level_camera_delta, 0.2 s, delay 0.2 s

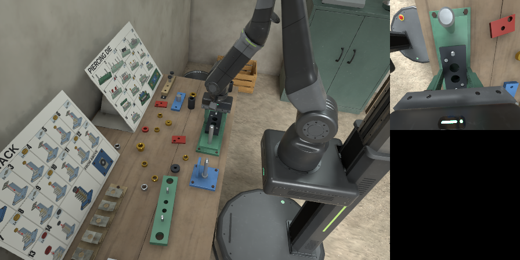R 121 724 790, 0 100 -1, -98 0 21, 54. Base. Camera 775, 4 70 71, 100 -6 0

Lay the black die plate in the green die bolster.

R500509500500500500490 B500500500
